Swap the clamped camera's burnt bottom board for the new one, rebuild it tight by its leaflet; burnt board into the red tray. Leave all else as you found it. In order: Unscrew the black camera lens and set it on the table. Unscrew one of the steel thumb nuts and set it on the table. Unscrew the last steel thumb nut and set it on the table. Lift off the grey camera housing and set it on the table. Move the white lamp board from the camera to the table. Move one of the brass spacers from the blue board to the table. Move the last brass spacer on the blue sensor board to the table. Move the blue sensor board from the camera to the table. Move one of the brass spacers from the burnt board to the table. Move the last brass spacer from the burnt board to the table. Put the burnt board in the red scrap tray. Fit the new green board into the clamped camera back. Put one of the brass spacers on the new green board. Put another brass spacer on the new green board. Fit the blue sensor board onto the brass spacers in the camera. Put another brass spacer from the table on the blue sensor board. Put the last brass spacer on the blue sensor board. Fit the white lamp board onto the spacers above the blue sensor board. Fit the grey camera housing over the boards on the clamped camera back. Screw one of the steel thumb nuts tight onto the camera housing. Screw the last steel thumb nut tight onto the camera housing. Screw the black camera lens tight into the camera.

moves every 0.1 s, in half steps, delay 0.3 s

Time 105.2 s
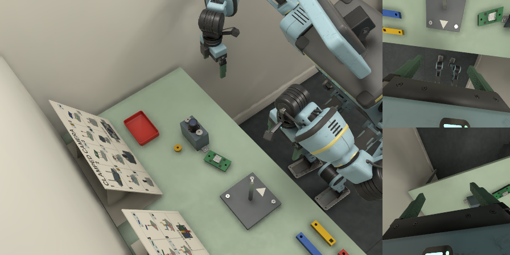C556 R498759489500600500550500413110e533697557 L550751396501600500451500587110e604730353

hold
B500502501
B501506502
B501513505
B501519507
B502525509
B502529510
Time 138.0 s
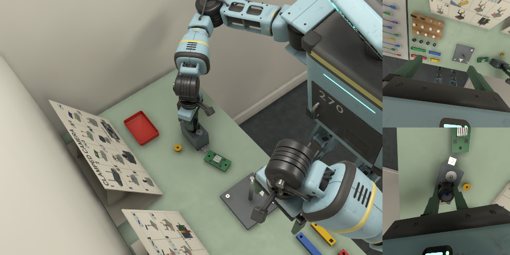C556 R477778436501600500490500400033e498707509 L531704325500600500442500581110e596682298

R500500500500392500500
R500500500499390502500
R500500500499392502500
R500500500500392500500
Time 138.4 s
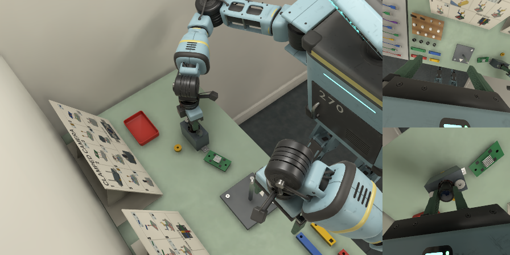C556 R477778436501600500559499419033e498707509 L531704325500600500442500581110e596682298

R500500500500394500500e500494500
R500500500499392502500
R500500500500392500500
R500500500500392500500
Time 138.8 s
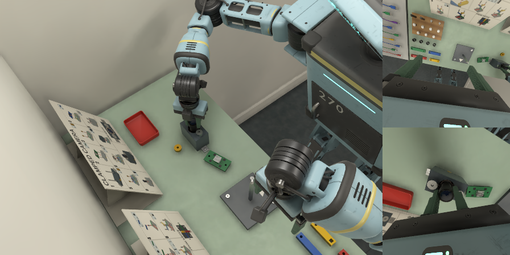C556 R477778436501600500599499489033e498707509 L531704325500600500442500581110e596682298

R500500500499392502500
R500500500500392500500e499492502
R500500500500394500500
R500500500500392500500
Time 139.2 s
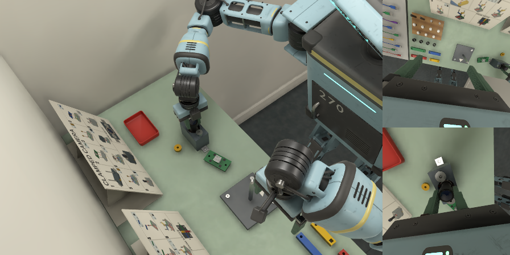C556 R477778436501600500576499565033e498707509 L531704325500600500442500581110e596682298

R500500500500392500500
R500500500500394500500
R500500500498392499500e500496500
R500500500500392500500
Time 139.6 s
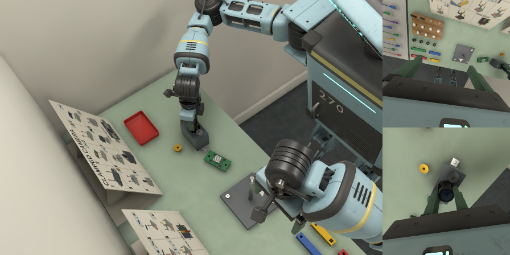C556 R477778436500600501504499600033e498706509 L531704325500600500442500581110e596682298

R500500500500396500500
R500500500498422499500
R500500500500452500500
R500500500500478500500
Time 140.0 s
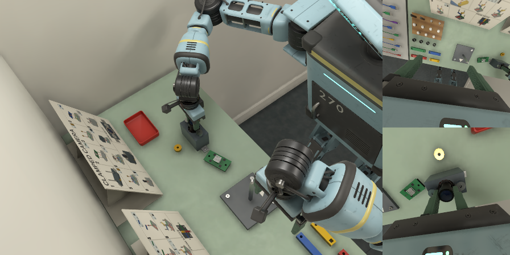C556 R477778436500600501430500571033e498705509 L531704325500600500442500581110e596682298

hold
hold
R500500500500500500513
hold
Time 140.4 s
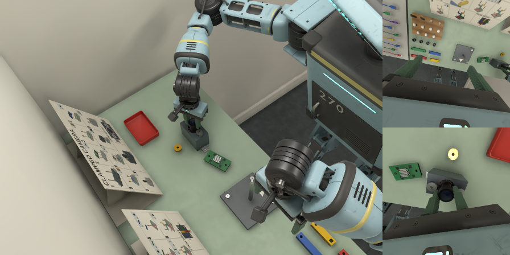C556 R477778436500600500411500546033e498706509 L531704325500600500442500581110e596682298

hold
hold
R500500500500504500500
R500500500500524500500
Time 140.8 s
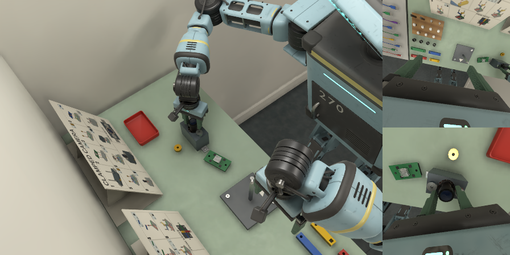C556 R477778436500600500411500546046e498706509 L531704325500600500442500581110e596682298

R500500500500550500500e499492502
R500500500500572500500
R500500500500584500500
R500502500500588500500
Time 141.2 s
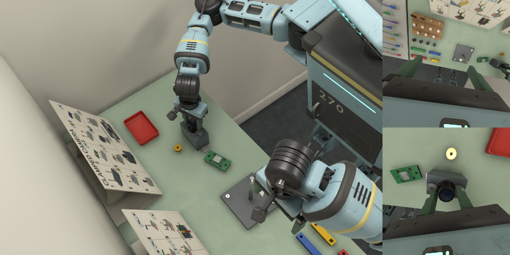C556 R477778437500600500421500562046e498705509 L531704325500600500442500581110e596682298

R500500500500590500500
R500500500500590500500
R500500500500590500500
R500500500500590500500e500496500
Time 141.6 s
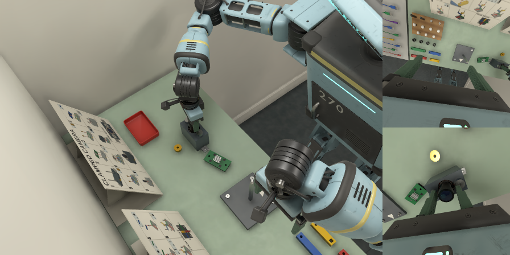C556 R477778436500600500476500597046e498706509 L531704325500600500442500581110e596682298

R502500501500590500500
R500500500500590500500
R500502500500590500500
R500500500500592500500
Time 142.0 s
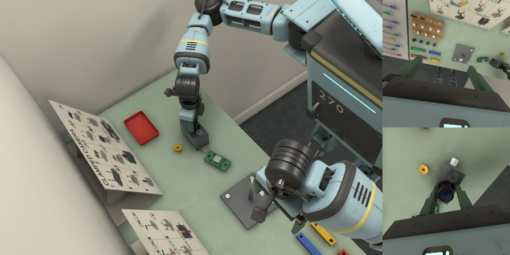C556 R477778436500600500544500590046e498706509 L531704325500600500442500581110e596682298

R500500500500586500500
R500498500500566500500
R500500500500544500475e499492502
R500500500500522500500
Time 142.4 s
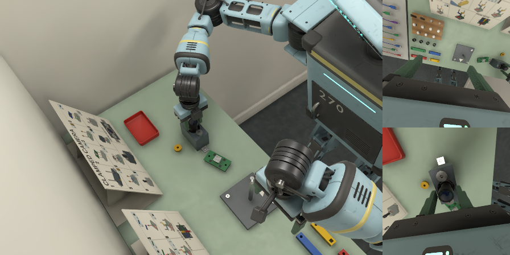C556 R477778436500600500591500542046e498707509 L531704325500600500442500581110e596682298

hold
hold
hold
hold
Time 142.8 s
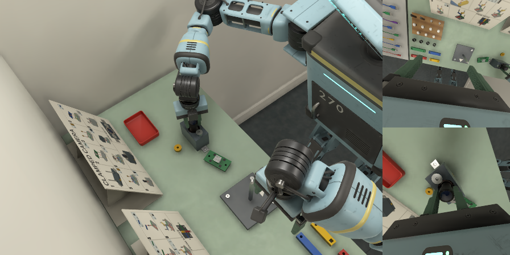C556 R477778437500600500597500522033e498706509 L531704325500600500442500581110e596682298

R500500500500476500500
R500500500500448500500
R500500500500428500500
R500500500500416500500
R500500500500410500500
R502500501500408500500
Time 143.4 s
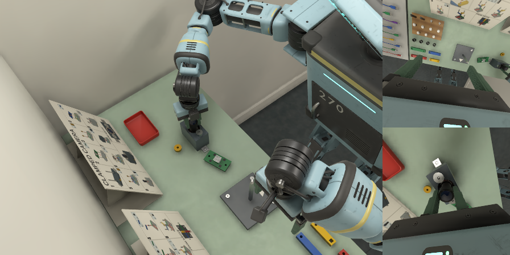C556 R477778437500600500588500547033e498706509 L531704325500600500442500581110e596682298

R502500501500408500500
R500500500500410500500e498492499
R500500500500410500500
R502500501500410500500
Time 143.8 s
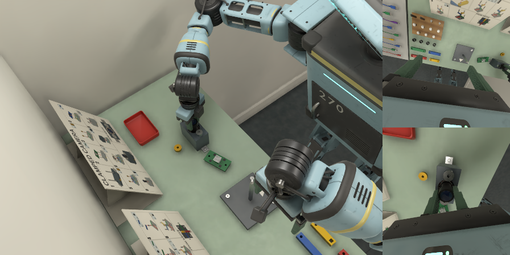C556 R477778436500600500539500592033e498706509 L531704325500600500442500581110e596682298

R502500501500410500500
R502500501500408500500
R500500500500408500500
R500498500500412500500
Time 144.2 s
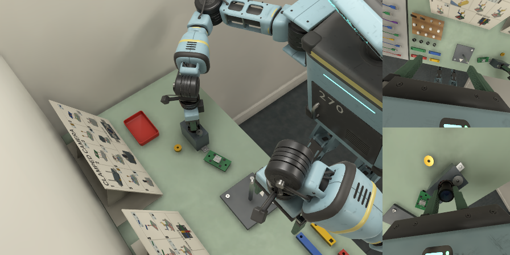C556 R477778436500600500464500593033e498705509 L531704325500600500442500581110e596682298

R500496500500432500500e499492497
R500494500500456500500
R500496500500478500500
hold
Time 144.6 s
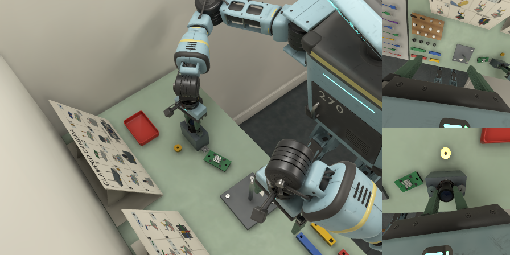C556 R477778436500600500418500558033e498705509 L531704325500600500442500581110e596682298

hold
hold
R500486500
R500472500
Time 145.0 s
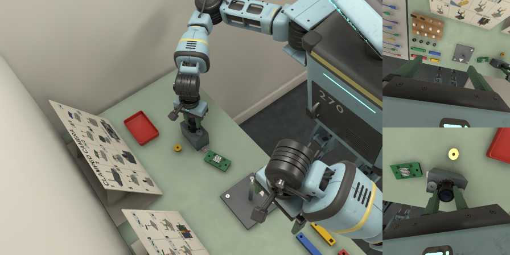C556 R477777437500600500411500545033e498705509 L531704325500600500442500581110e596682298

R500456500
R500442500500506500500
R494426498500538500500
R487414493501574498500
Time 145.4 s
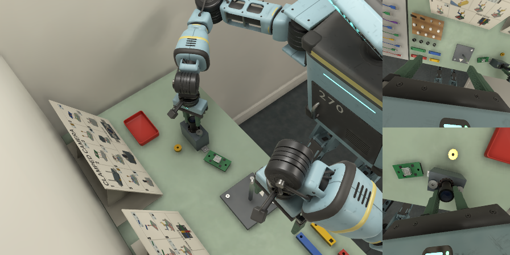C556 R477770436500600500411500546033e498703510 L531704325500600500442500581110e596682298

R470416483501594498500
R449430471501598498500e478476460
R430460463501600498500e472480446
R419492459502600501500e471492437
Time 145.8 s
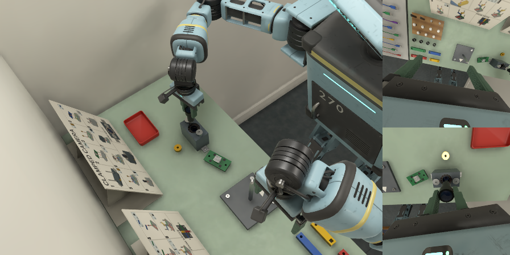C556 R472752434501600500450501587033e497699508 L532704326500600500442500581110e596682298

R421530459502600501500e472508435
R427554461500600500500e477516439
R437574467499600502500
R448582473501600503500
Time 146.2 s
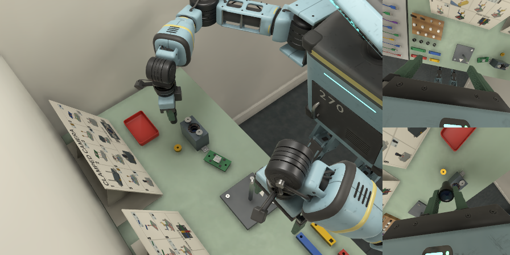C556 R457751426501600500515499599033e491697495 L531704325500600500442500581110e596682298

R462596480502602501500
R471598486499600502500e496538465
R481598493499596502500e497536471
R491590497500584500500
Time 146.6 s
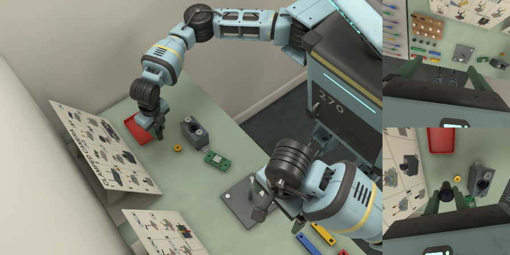C556 R446769420501600500580499560033e488704483 L531704325500600500442500581110e596682298

R498570499500550500500
R500544500
R500528500
R502516501
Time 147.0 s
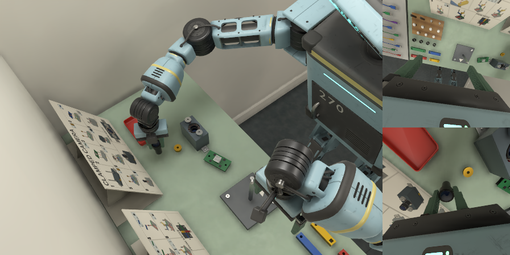C556 R443787419501600500600499506033e488712478 L531704325500600500442500581110e596682298

R500506500
hold
hold
hold
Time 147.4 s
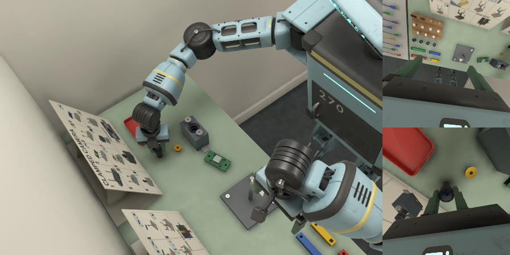C556 R443791419501600500600499505033e488714477 L531704325500600500442500581110e596682298

R502502501500500500513
R500500500
hold
R500498500
hold
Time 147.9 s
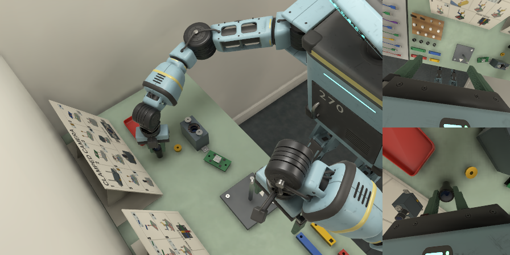C556 R443792419501600500600499506045e488714477 L531704325500600500442500581110e596682298

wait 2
R500474500
R500446500500508500490
R502428501500540500500
R505420504500574500500e498462518
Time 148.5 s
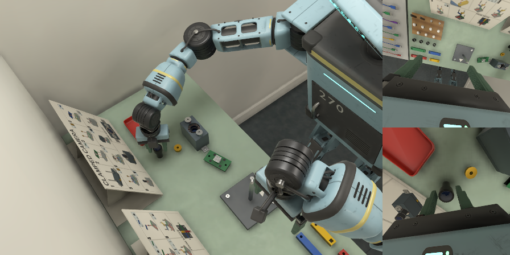C556 R443791419501600500600499506046e488713478 L531704325500600500442500581110e596682298

R507416509501592498500e500458523
R515418512501596498500
R521422518501596498500
R526424524500594500500
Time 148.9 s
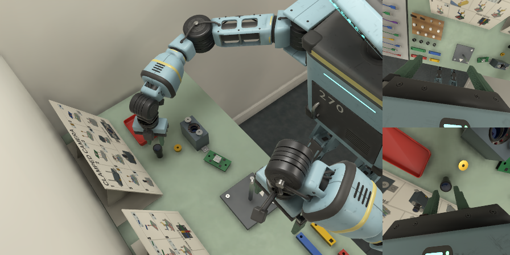C556 R444774419500600500595500467036e488705482 L531704325500600500442500581110e596682298

R534428529501596498500
R542438536501596498500e515474548
R551454543501596498500e522478559
R557472550501596498500e526490564
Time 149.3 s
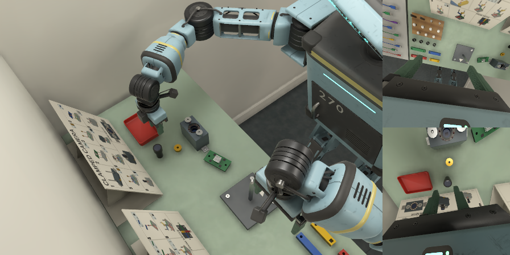C556 R449757424500600500549500413036e490700491 L531704325500600500442500581110e596682298

R560500553501596498500e530502566
R557528550501594498500e532510560
R547550540500596500500e529514550
R536566530500596500500e523516538
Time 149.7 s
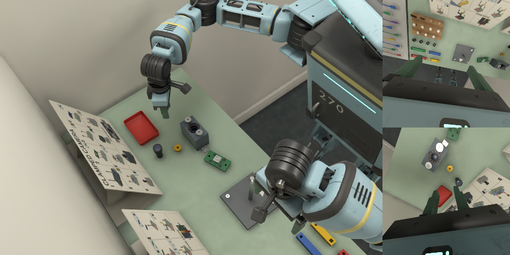C556 R460748434500600500478500403036e495697505 L531704325500600500442500581110e596682298

R526578522501596498500e514518522
R514576514498594499500
R509578510498586499500
R505568504500574500500
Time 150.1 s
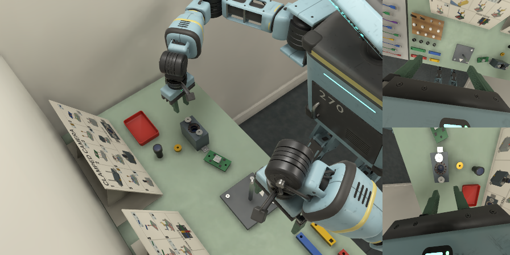C556 R470760442500600500418500443036e500700513 L532704325501600500442500581110e596682298

R502554501500544500500
R500542500500514500500
R500530500500502500500
R500520500500500500476
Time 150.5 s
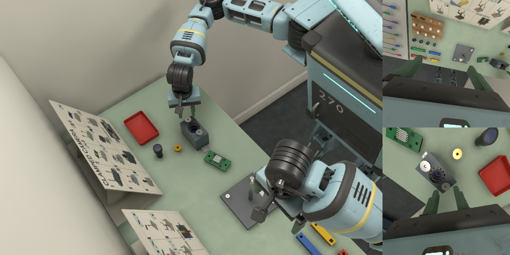C556 R472776444500600500400500499036e501704513 L531704325500600500442500581110e596682298

R500510500
hold
hold
hold
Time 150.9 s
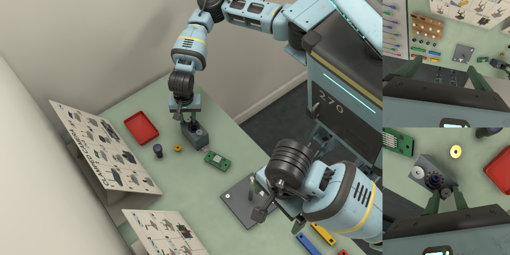C556 R472782444500600500400500502024e500706512 L531704325500600500442500581110e596682298

hold
R500500500500474500500
R500500500500446500500
R500500500500420500500
R500500500500402500500e500494500
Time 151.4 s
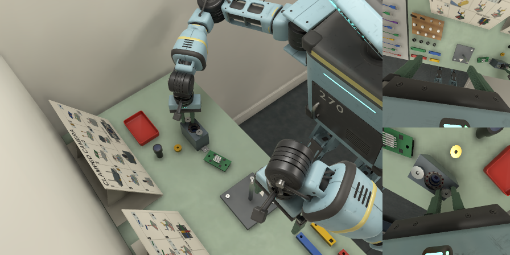C556 R472782444500600500400500494023e500706512 L532704325500600500442500581110e596682298

R500500500500394500500
R500500500500392500500
R500500500500392500500
R500500500500390500500
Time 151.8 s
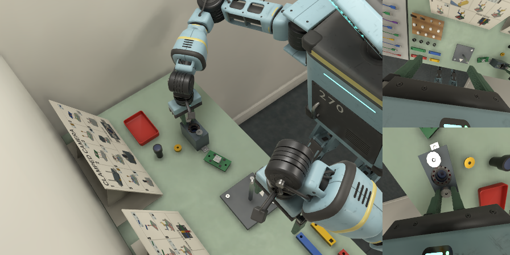C556 R472782444501600500427500432023e500705512 L531704325500600500442500581110e596682298

R500500500500390500500e498494499
R500500500500392500500
R500500500500392500500
R500500500500392500500
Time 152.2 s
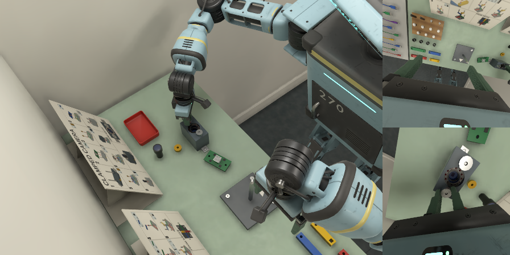C556 R472782444501600500501500400023e500705512 L531704325500600500442500581110e596682298

R500500500500392500500
R500500500500392500500e500494500
R500500500500392500500
R500500500500392500500
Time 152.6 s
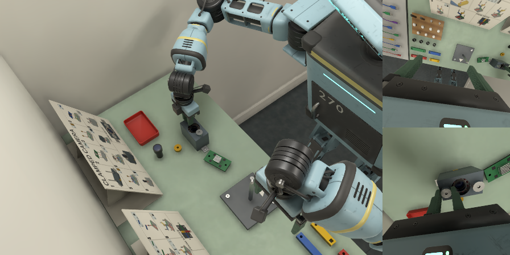C556 R472782444501600500574500433023e500705512 L531704325500600500442500581110e596682298

R500500500500392500500
R500500500500392500500
R500500500500392500500e498494499
R500500500500392500500
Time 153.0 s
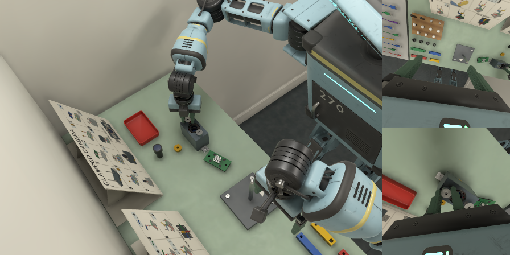C556 R472782444501600500600499509023e500705512 L531704325500600500442500581110e596682298

R500500500500392500500
R500500500500394500500
R500500500500392500500
R500500500500392500500e500494500
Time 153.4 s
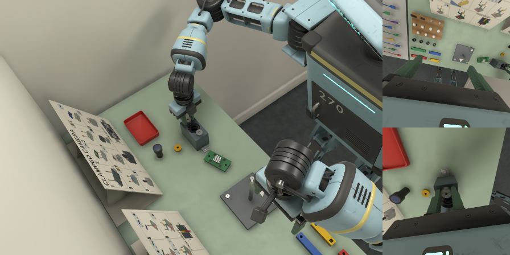C556 R472782444500600500561499579023e500704512 L531704325500600500442500581110e596682298

R500500500500392500500
R500500500500392500500
R500500500500392500500
R502500501500396500500
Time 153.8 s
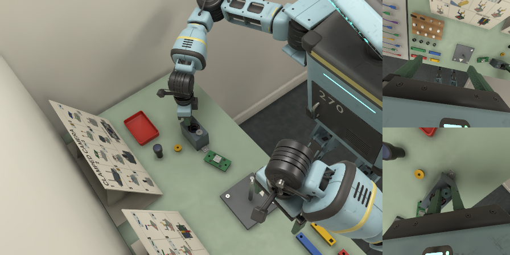C556 R472782444500600500484500599023e500704512 L531704325500600500442500581110e596682298

R502500501500422500500e500496500
R500500500500452500500
R500500500500478500500
R500500500500494500500
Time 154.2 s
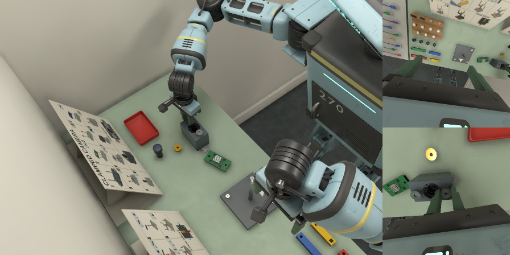C556 R472782444500600500420500559023e500704512 L531704325500600500442500581110e596682298

hold
hold
R500500500500500500512
hold
hold
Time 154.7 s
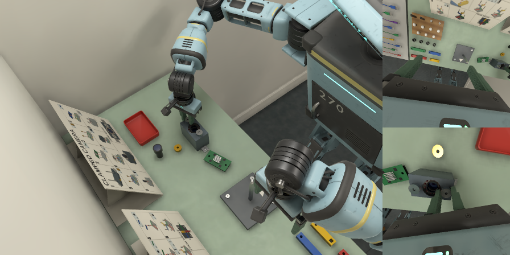C556 R472782444500600500416500554023e500703512 L531704325500600500442500581110e596682298

hold
R500500500500514500500
R500502500500538500500
R500502500500564500500
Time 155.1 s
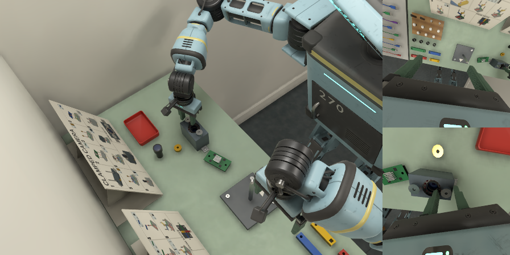C556 R472782444500600500416500554035e500703512 L531704325500600500442500581110e596682298

R500502500500588500500
R500500500500604500500e498496499
R500500500500608500500
R500500500500608500500
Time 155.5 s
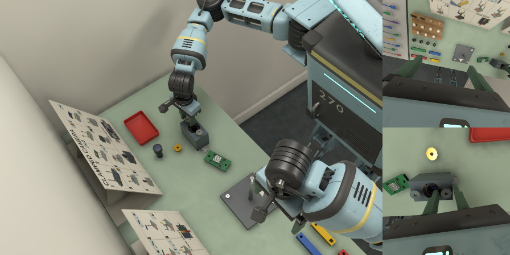C556 R472782444500600500449500586035e500704512 L531704325500600500442500581110e596682298

R502500501500608500500
R500500500500608500500
R500500500500608500500e500496500
R500500500500606500500
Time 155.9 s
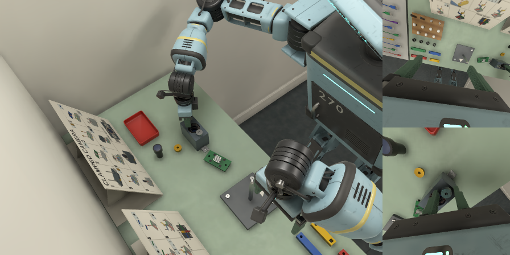C556 R472782444500600500528500596035e500704512 L531704325500600500442500581110e596682298

R500500500500608500500
R500502500501608498500
R498498499500608500500
R500500500500608500500e500498500
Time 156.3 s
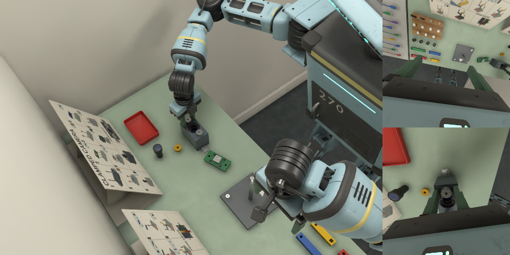C556 R472782444500600500585500553035e500704512 L531704325500600500442500581110e596682298

R500500500500608500500
R500500500500608500500
R502502501500608500500
R500500500500608500500
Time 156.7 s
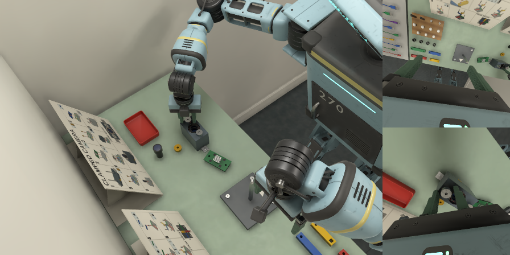C556 R472782444500600500596500474035e500704512 L531704325500600500442500581110e596682298

R500500500500608500500e500498500
R500500500500606500500
R500498500498608499500
R500500500500608500500
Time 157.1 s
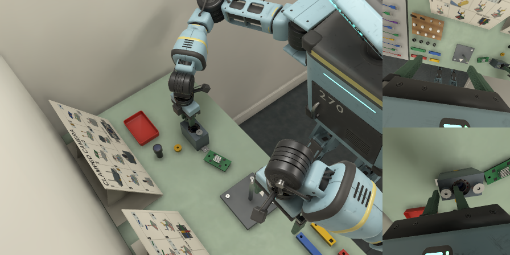C556 R472782444501600500546500411035e500705512 L531704325500600500442500581110e596682298

R500500500500606500500e498496499
R500502500500608500500
R500500500500610500500
R500498500500608500500
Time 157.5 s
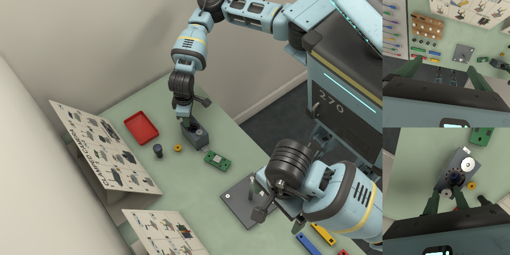C556 R472782444500600500467500406035e500705512 L531704325500600500442500581110e596682298

R500500500500606500500
R500500500500592500500
R500500500500564500500e500494500
R500500500500534500476
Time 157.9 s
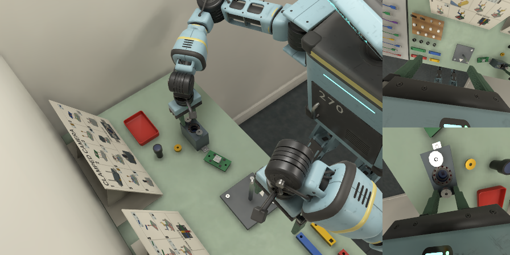C556 R472782444501600500404501470035e500706512 L532704325500600500442500581110e596682298

R500500500499514502500
hold
hold
hold
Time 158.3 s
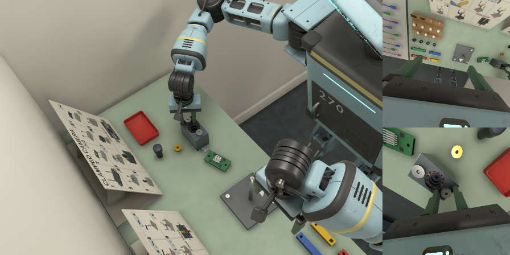C556 R472782444500600500400500502024e500705512 L531704325500600500442500581110e596682298

hold
R500500500500474500500
R500500500500444500500
R500500500500420500500
R500500500500402500500
